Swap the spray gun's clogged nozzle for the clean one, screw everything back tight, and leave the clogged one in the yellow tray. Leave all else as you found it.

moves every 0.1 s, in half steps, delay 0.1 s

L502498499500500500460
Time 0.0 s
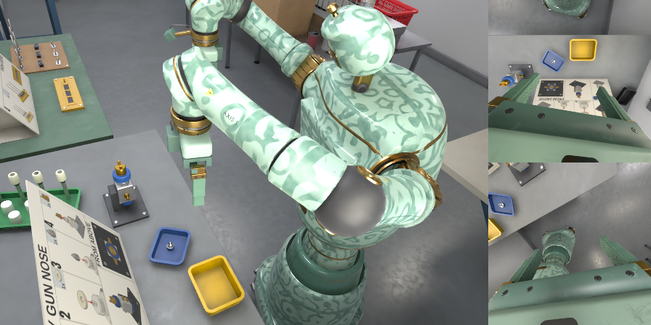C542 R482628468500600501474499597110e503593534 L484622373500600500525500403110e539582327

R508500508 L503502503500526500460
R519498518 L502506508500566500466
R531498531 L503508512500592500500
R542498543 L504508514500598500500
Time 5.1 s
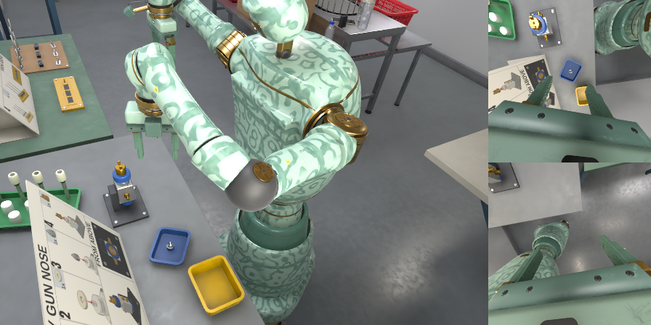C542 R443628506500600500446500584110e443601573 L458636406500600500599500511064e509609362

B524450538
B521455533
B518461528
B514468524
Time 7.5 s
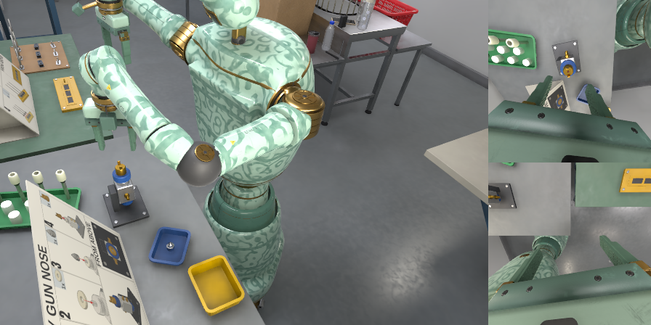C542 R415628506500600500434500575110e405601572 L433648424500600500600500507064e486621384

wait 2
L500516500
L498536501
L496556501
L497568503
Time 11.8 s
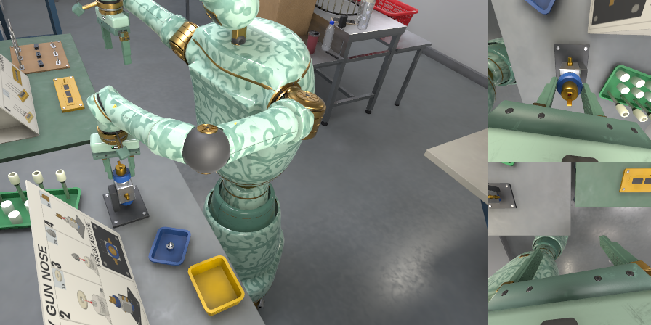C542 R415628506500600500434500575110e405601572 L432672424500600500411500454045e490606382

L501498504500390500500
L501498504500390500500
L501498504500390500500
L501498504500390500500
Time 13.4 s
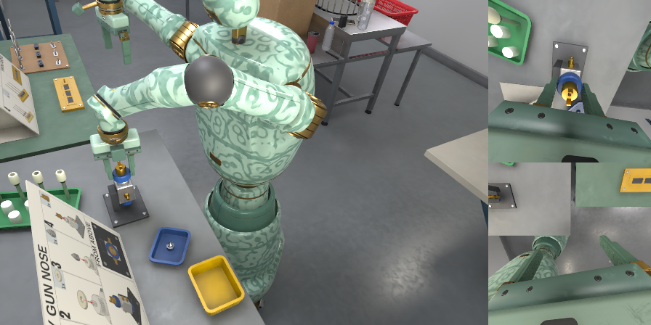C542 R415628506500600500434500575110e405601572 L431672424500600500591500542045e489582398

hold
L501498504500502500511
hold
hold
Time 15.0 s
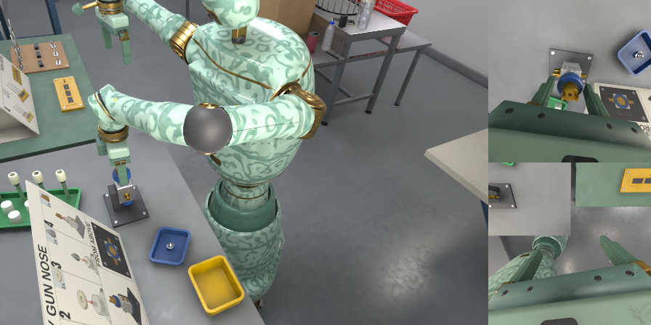C542 R415628506500600500434500575110e405601572 L432672424500600500520500402056e490602384

L500500500500604500500
L500500500500604500500
L502500499500604500500
L502500499498604501500
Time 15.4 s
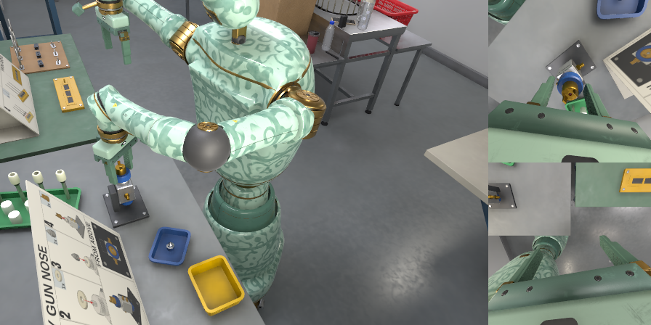C542 R415628506500600500434500575110e405601572 L431672424500600500444500417056e490610381

L502500501498604501500
L501500502500604500500
L500500500500604500500
L500500500498604501500
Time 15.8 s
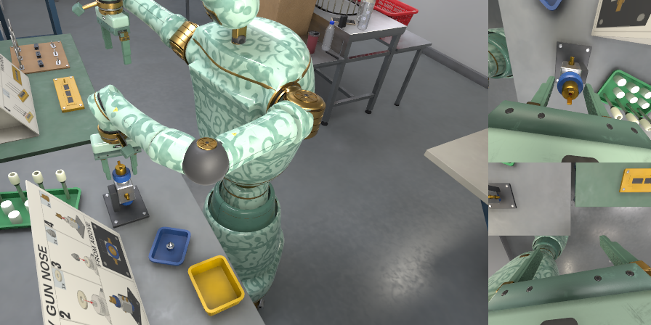C542 R415628506500600500434500575110e405601572 L431672424500600500402500481056e490618380

L502500499498604501500
L502500499500604500500
L500500500500604500500
L501500502498604501500
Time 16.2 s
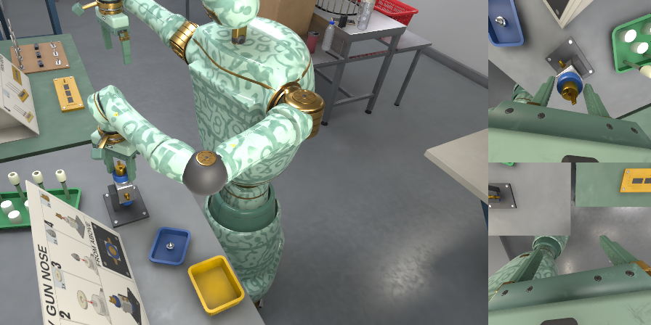C542 R415628506500600500434500575110e405601572 L432672424500600501417499556056e490626381

L501500502498604501500e494540510
L502500501499604498500
L502500499499604498500
L500500500500604500500
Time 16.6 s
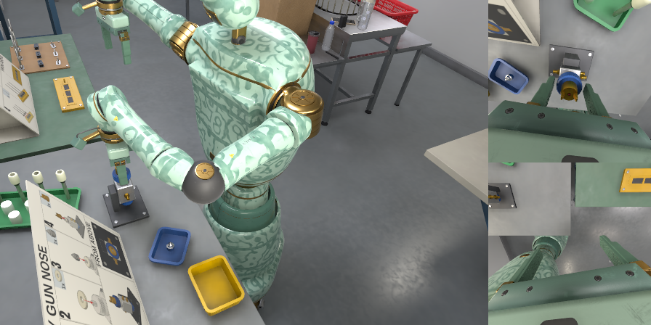C542 R415628506500600500434500575110e405601572 L432672424500600500482500598056e489634383

L500500500500604500500
L500498500498604501500e498524509
L501498502500604500500e499510504
L502500501500604500500e500502500
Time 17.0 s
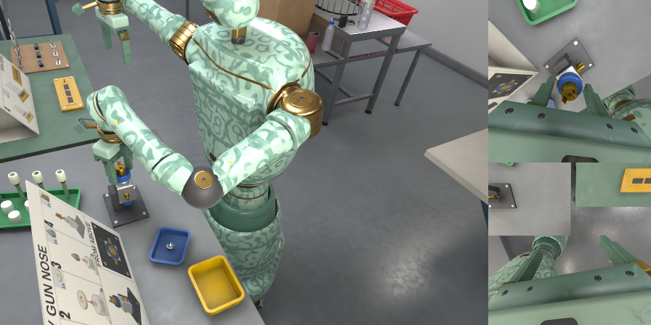C542 R415628506500600500434500575110e405601572 L431672424500600500557500582056e488638384

L502500499500604500500
L502500499500580500500
L500500500500540500500
hold
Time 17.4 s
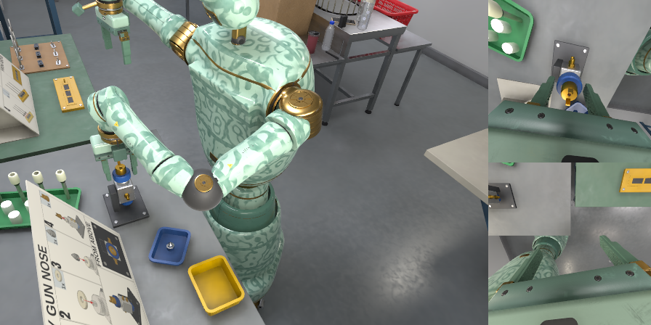C542 R415628506500600500434500575110e405601572 L432672424500600500592500539056e488641385

hold
L500498500500498500460
L500498500500498500460
L500498500500500500460
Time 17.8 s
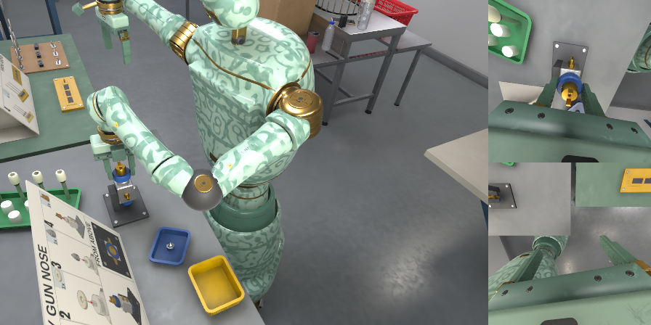C542 R415628506500600500434500575110e405601572 L432672424500600500592500539045e488641385

L502498499500500500490
L502498499500476500490
L502498499500434500490
L502498499500404500500
L502498499500396500500
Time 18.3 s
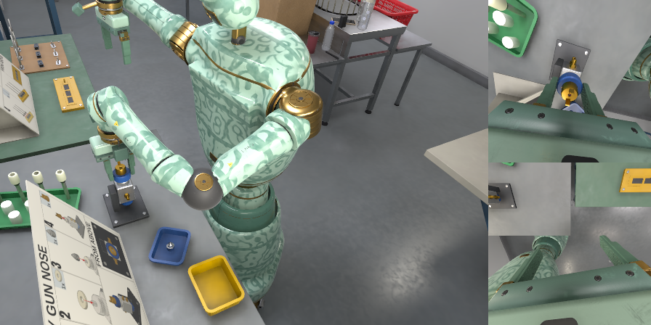C542 R415628506500600500434500575110e405601572 L431672424500600500575500566045e489637383

L502498499500394500500
L502498499500394500500
L502498499500396500500
L502498499500394500500e501466496
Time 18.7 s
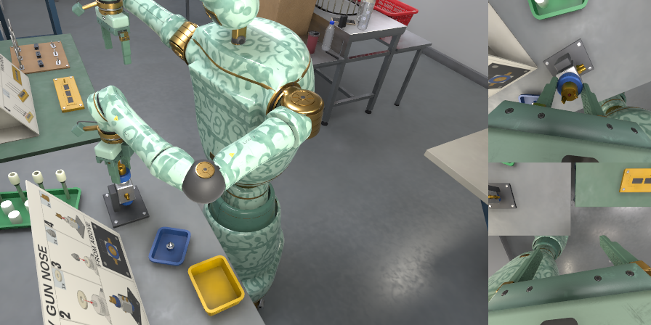C542 R415628506500600500434500575110e405601572 L431672424500600500507500600045e489628381

L502498499500418500500
L500498500500460500500
hold
hold
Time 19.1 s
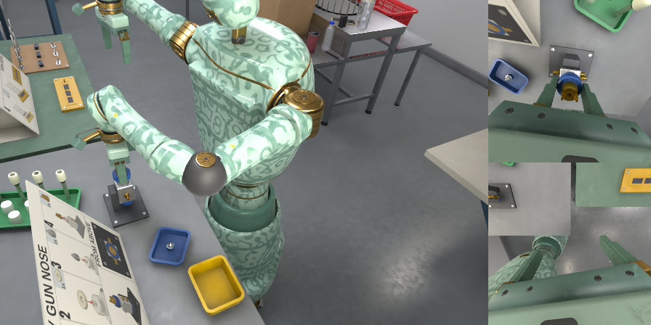C542 R415628506500600500434500575110e405601572 L431672424500600500460500592045e489625381

hold
hold
L502498501500456500500
L502498501500412500500
L501498502500396500500
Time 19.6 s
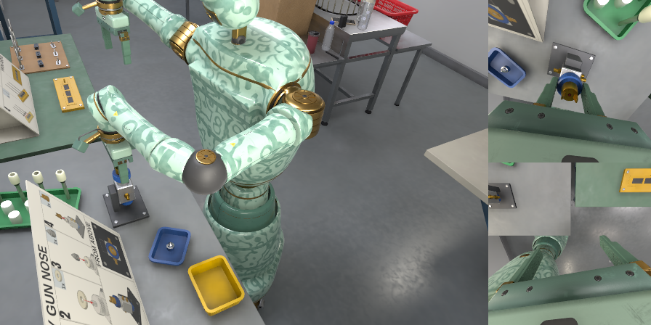C542 R415628506500600500434500575110e405601572 L431672424500600500433500575045e490621381

L501498502500396500500
L501498502501396502500
L501498502501396502500
L501498502500396500500
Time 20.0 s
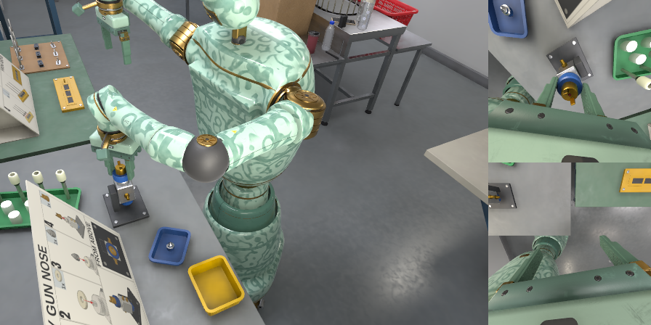C542 R415628506500600500434500575110e405601572 L432672424500600500400500505045e490612381

L501498502501396502500
L501498502501396502500
L501498502500396500500
L501498502500394500500
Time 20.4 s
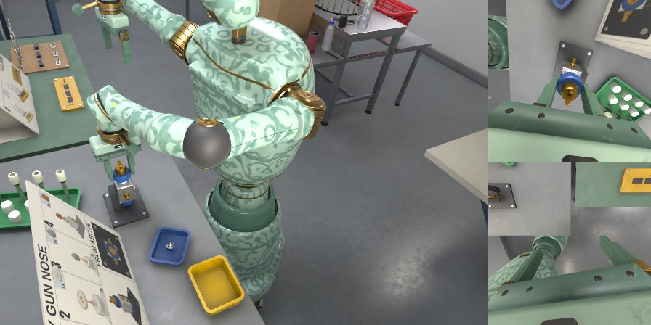C542 R415628506500600500434500575110e405601572 L432672424500600500426500433045e490604383

L501498502500396500500
L500498500500396500500
L500498500500396500500
L500498500500396500500
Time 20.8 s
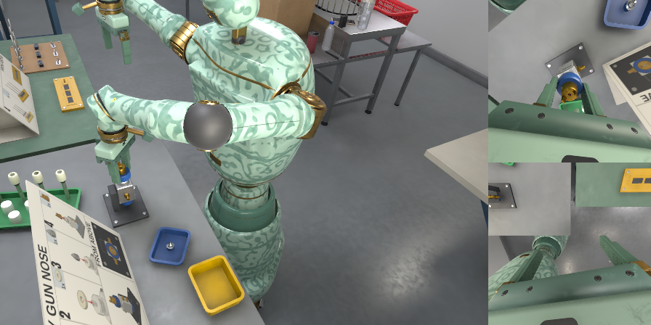C542 R415628506500600500434500575110e405601572 L432672424500600500495500400045e490596386

L500498500500394500500
L500498500500394500500
L500498500500396500500
L500498500500396500500e500478516
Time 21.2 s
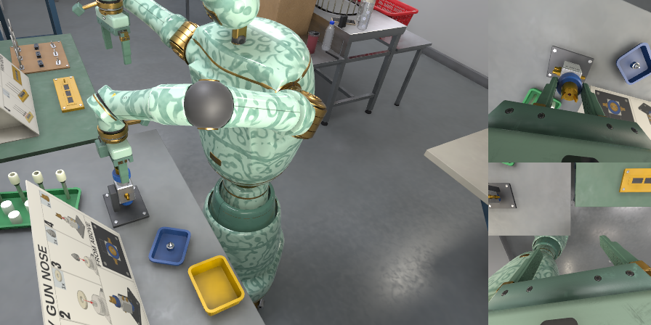C542 R415628506500600500434500575110e405601572 L432672424500600500568500426045e490588392

L500498500500396500500e501494504
L500498500500396500500e500500500
L500498500500396500500
L500498500500396500500
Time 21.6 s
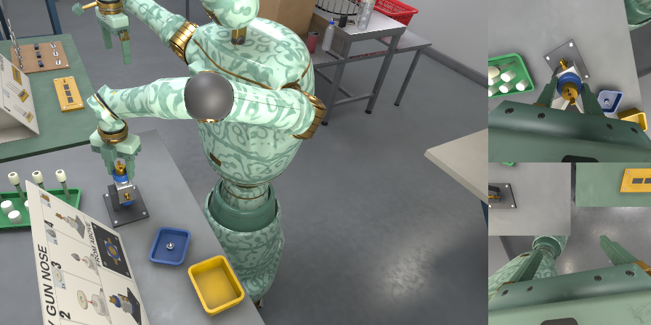C542 R415628506500600500434500575110e405601572 L431672424500600500600500496045e490586393

L500498500500404500500
L500498500500438500500
hold
hold
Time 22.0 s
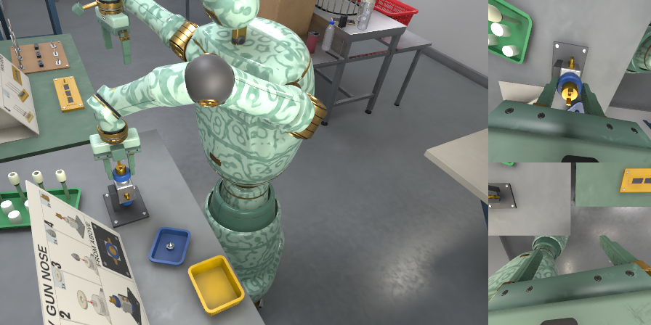C542 R415628506500600500434500575110e405601572 L431672424500600500591500541045e490581398

hold
L500498500500500500511
hold
hold
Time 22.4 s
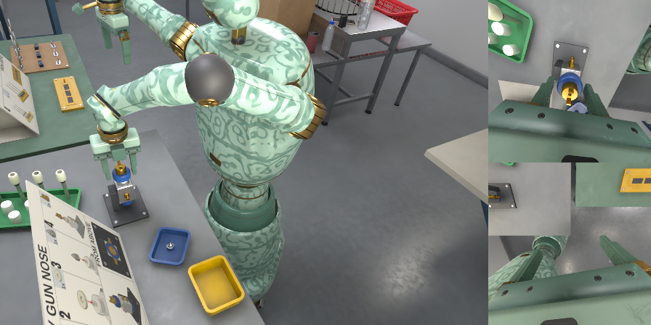C542 R415628506500600500434500575110e405601572 L431672424500600500591500541056e490581398

hold
L502500499500524500500
L502500499498566501500
L502500499498596501500
L502500501500602500500
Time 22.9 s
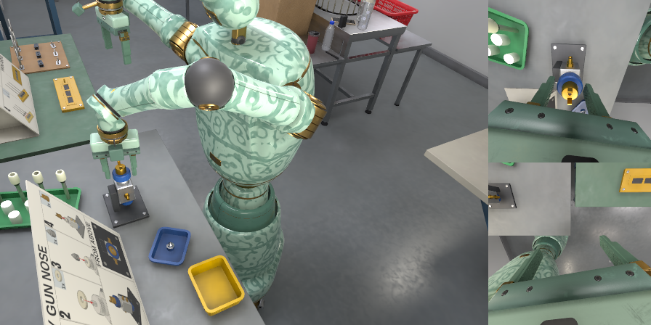C542 R415628506500600500434500575110e405601572 L431672424500600500599500510056e490585394

L501498502500604500500
L500498500500604500500
L500500500499604498500
L500500500500604500500
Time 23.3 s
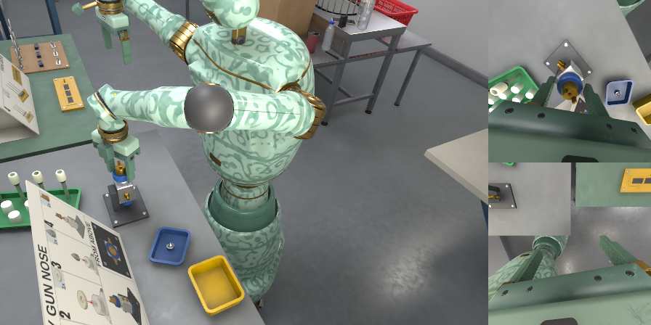C542 R415628506500600500434500575110e405601572 L431671424500600500577500437056e490595387

L500500500500604500500
L502500499498604501500
L502500499498604501500
L502500501500604500500
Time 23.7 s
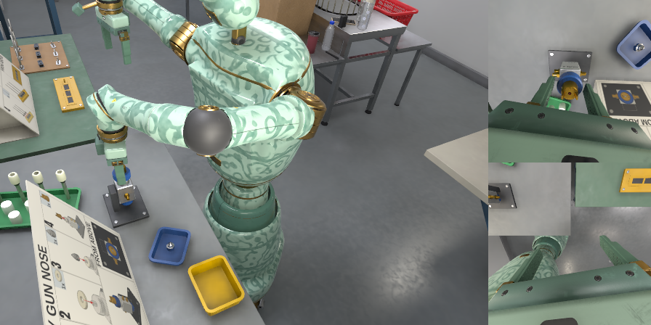C542 R415628506500600500434500575110e405601572 L431672424500600500510500400056e490603383

L500500500500604500500
L500500500500604500500
L500500500498604501500
L502500501498604501500
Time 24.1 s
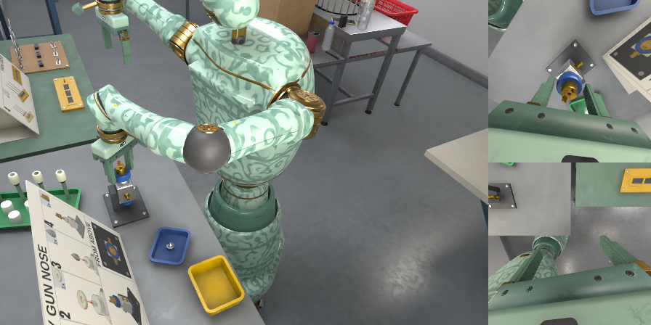C542 R415628506500600500434500575110e405601572 L431672424500600500436500423056e490612381

L502500501500604500500
L500500500500602500500
L500500500498602501500
L501498502498604501500
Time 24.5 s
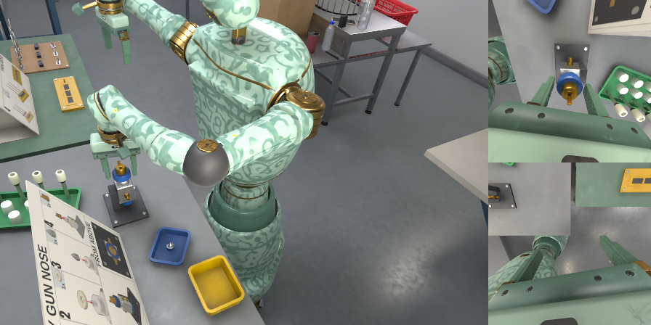C542 R415628506500600500434500575110e405601572 L431672424500600500400500490056e490620380

L502498501498606499500
L502500499499604498500
L500502500500604500500
L500500500500604500500e498544507
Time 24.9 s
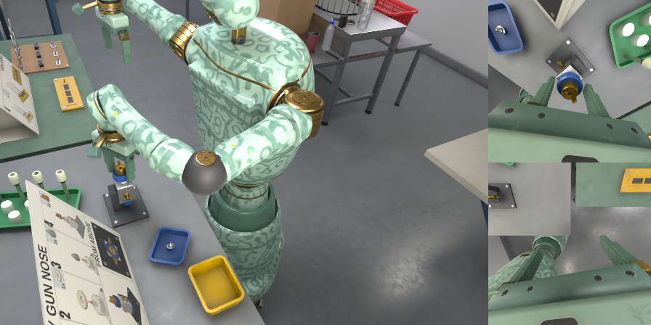C542 R415628506500600500434500575110e405601572 L432671424500600500423500564056e489627381

L501500502500606500500
L501500502500604500500
L502500501498604501500
L502498499498604501500
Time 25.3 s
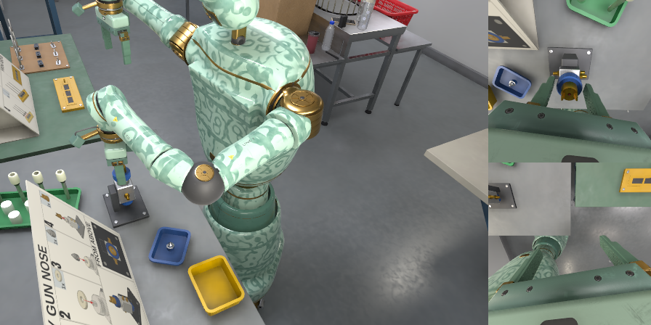C542 R415628506500600500434500575110e405601572 L431671424500600500491500600056e489635383

L500498500500604500500e498520509
L501500502500604500500e499508504
L501500502500604500500e501502502
L502500499500604500500
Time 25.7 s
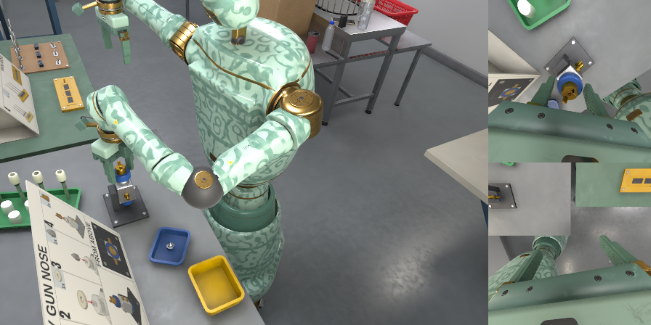C542 R415628506500600500434500575110e405601572 L431671424500600500564500576056e488638384

L502500499500580500500
L500500500500538500500
hold
hold
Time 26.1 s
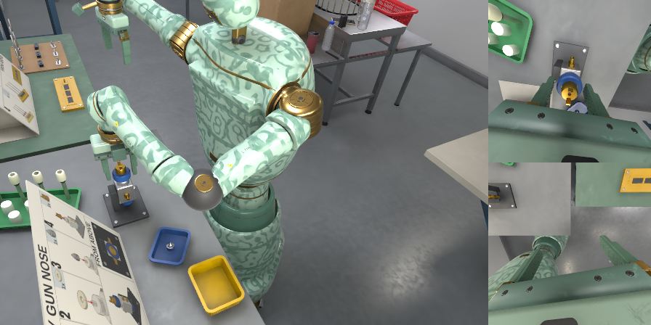C542 R415628506500600500434500575110e405601572 L431672424500600500592500539056e488641385

hold
L502498499498500501460
L502498501500500500460
L500500500500500500460
L500500500500500500490
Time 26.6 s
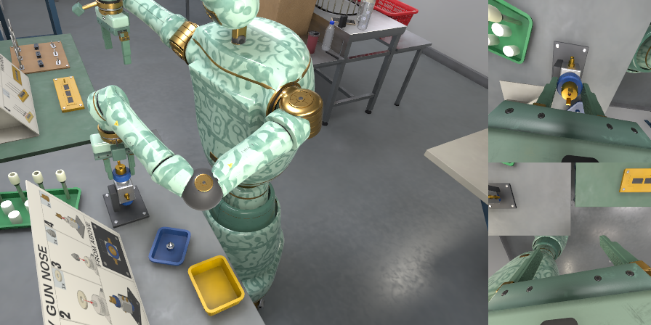C542 R415628506500600500434500575110e405601572 L432672424500600500592500539045e488641385

L500500500500476500490
L500500500500434500490
L500498500500406500500
L502498499500396500500
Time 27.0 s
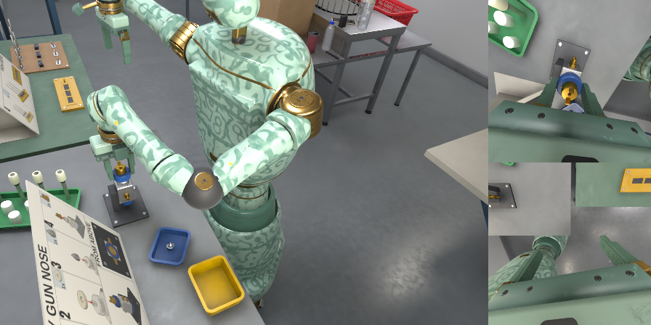C542 R415628506500600500434500575110e405601572 L432672424500600500575500566045e489636384

L502498499500396500500
L500498500500396500500
L500498500500396500500e502466493
L500498500500396500500
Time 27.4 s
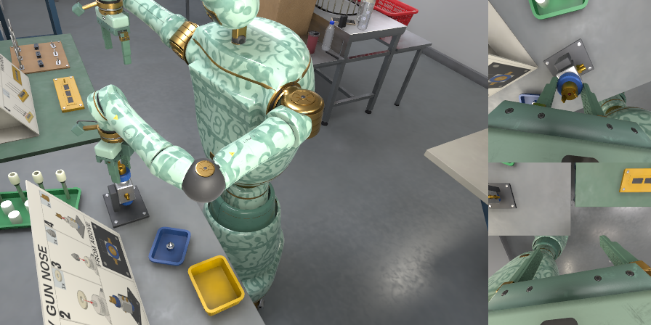C542 R415628506500600500434500575110e405601572 L431672424500600500506500600045e489628381

L500498500501394502500
L500498500501394502500
L500498500500396500500
L500498500500396500500
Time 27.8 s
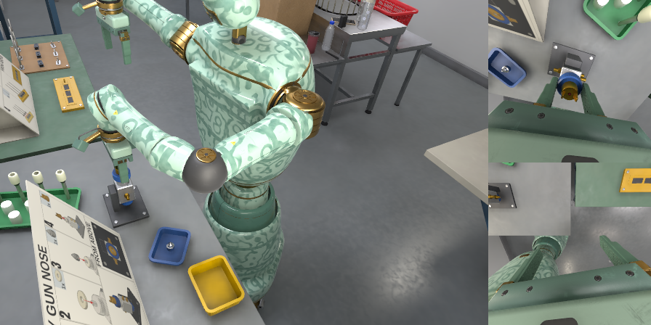C542 R415628506500600500434500575110e405601572 L432671424500600500433500574045e490619381

L500498500501396502500
L500498500501396502500
L500498500501396502500
L500498500501396502500
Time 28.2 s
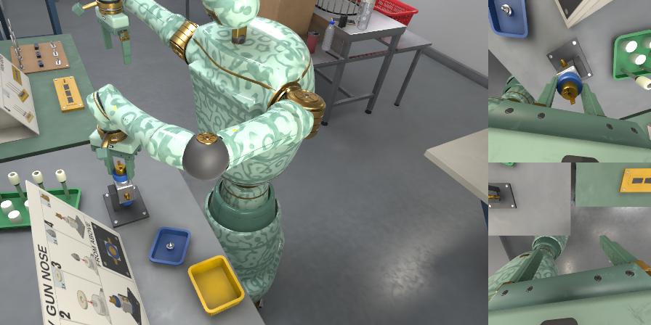C542 R415628506500600500434500575110e405601572 L432671424500600500400500505045e490611381

L500498500501396502500
L500498500501396502500
L500498500501396502500
L500498500498396501500
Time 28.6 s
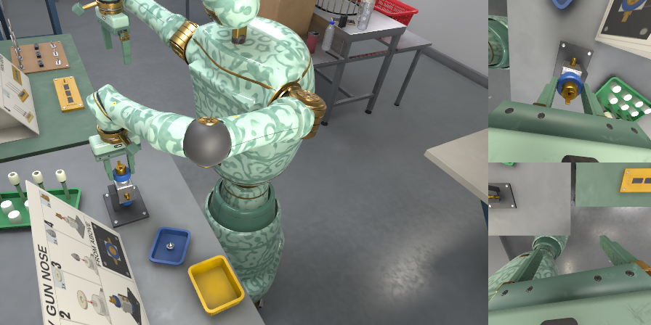C542 R415628506500600500434500575110e405601572 L432671424500600500426500433045e490602383

L500498500498396501500
L500498500498394501500
L500498500500396500500
L500498500500396500500
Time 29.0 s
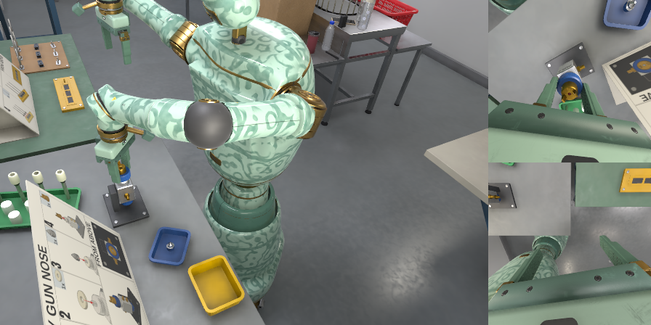C542 R415628506500600500434500575110e405601572 L432671424500600500495500400045e490594387

L500498500498396501500
L500496500498396501500
L500496500500396500500e499476519
L500496500500396500500e503492503
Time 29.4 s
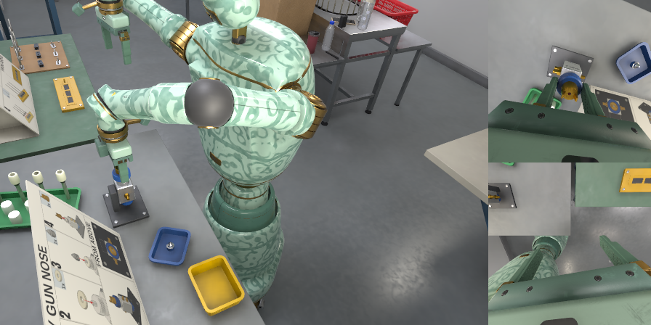C542 R415628506500600500434500575110e405601572 L432671424500600500568500426045e490587392

L500494500500396500500e500500500
L500494500500394500500
L500494500500396500500
L500492500500396500500
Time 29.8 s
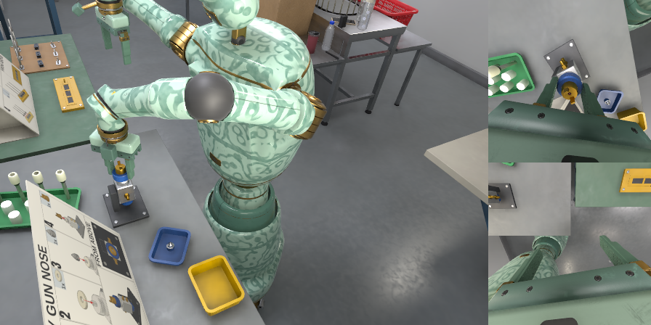C542 R415628506500600500434500575110e405601572 L431671424500600500600500496045e490584395

L500492500500418500500
L502498499500460500500
L502500499
hold
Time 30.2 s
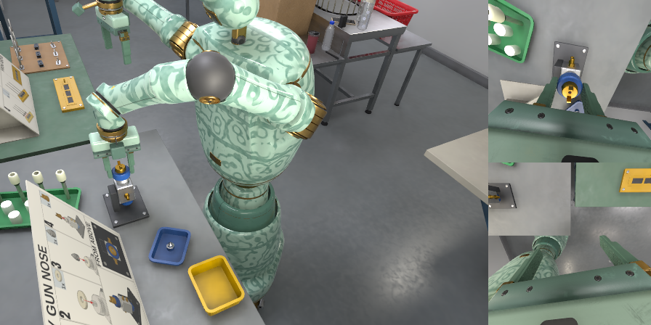C542 R415628506500600500434500575110e405601572 L431670424500600500591500542045e490580398

hold
L501482502
L501466502
L502454499
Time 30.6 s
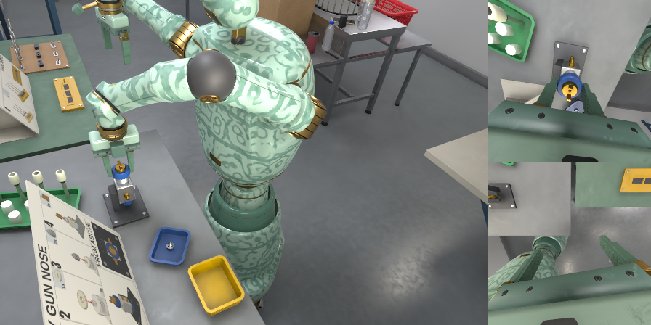C542 R415628506500600500434500575110e405601572 L431667424500600500591500542045e491579399

L502450499500502500500
L501450504500508500500
L499454511499520498500
L490462532499544498500
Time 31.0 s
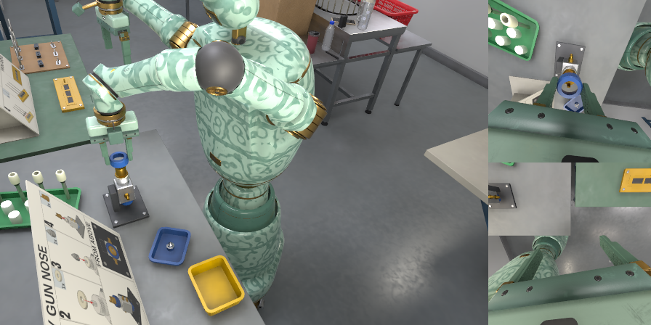C542 R415628506500600500434500575110e405601572 L431656425500600500594500535045e494575399

L482476556500566500500
L476488575500584500500
L474496583500594500500e456544520
L474512583500596500500e449560520
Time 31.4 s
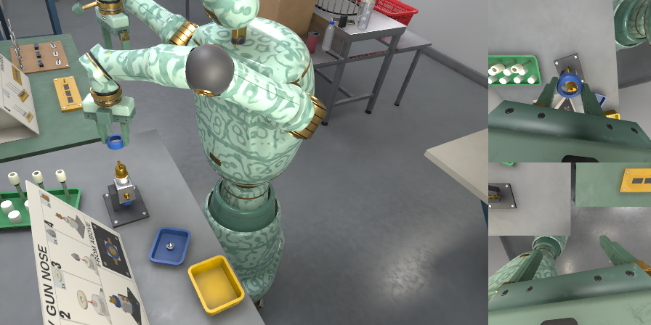C542 R415628506500600500434500575110e405601572 L426653439500600500597500476045e487581403

L475528577501596502500
L479550563501596502500
L484570550500596500500
L489582536500598500500
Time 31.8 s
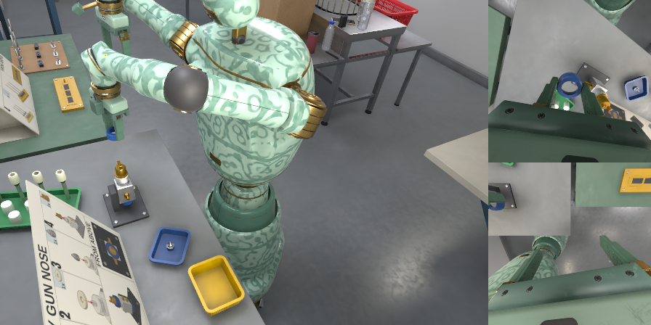C542 R415628506500600500434500575110e405601572 L421663454501600500556499417045e476597408

L492586525501598502500
L496590518501596502500
L499590511500596500500
L500586506500592500500
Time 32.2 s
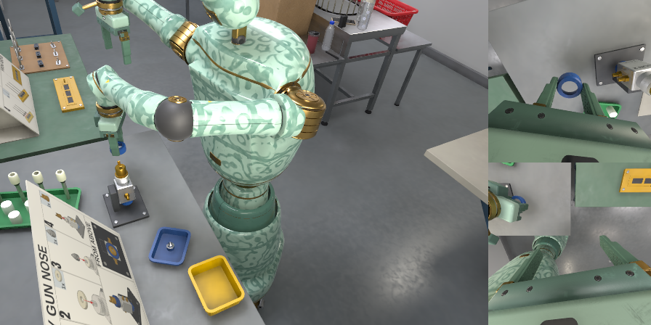C542 R415628506500600500434500575110e405601572 L420682458501600500486500401045e472616408

L501582504501586502500
L501570502501574502500
L502554499498558501500
L502538499498538501500
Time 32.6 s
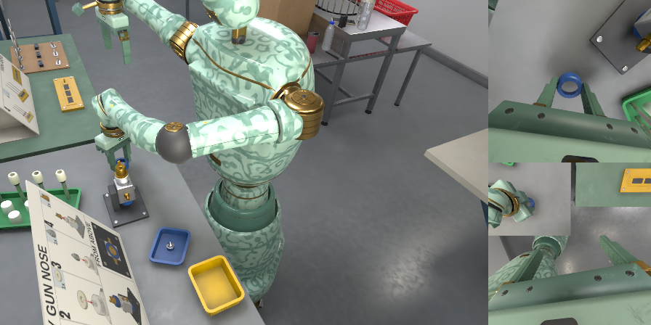C542 R415628506500600500434500575110e405601572 L420697459500600500435500424045e472631409

L502526499500520500500
L500518500
L500514500
L502506499501500502500
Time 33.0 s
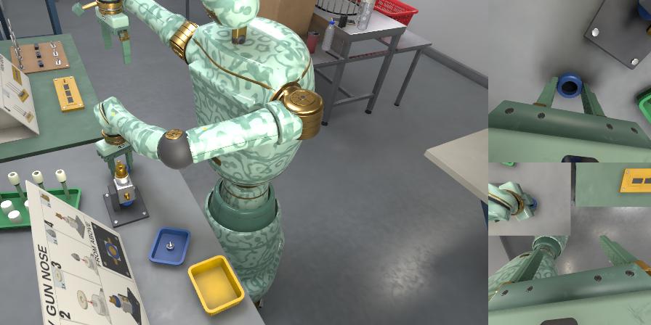C542 R415628506500600500434500575110e405601572 L420702459500600500429500430045e472634410

hold
hold
L502504499500500500519
hold
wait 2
